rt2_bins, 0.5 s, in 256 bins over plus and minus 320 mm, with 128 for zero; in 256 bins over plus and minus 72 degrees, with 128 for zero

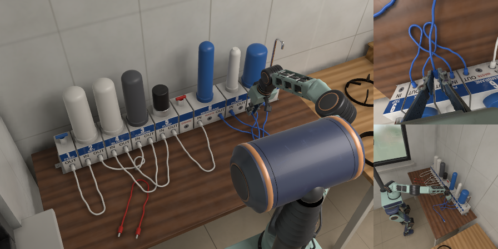R 659 -270 101, 31 1 -95, -2 100 0, 15. Base. Camera -317 450 1298, 62 -26 -74, -39 -92 -1

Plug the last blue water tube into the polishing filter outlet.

0 142 129 113 128 128 128 255 128 128 128
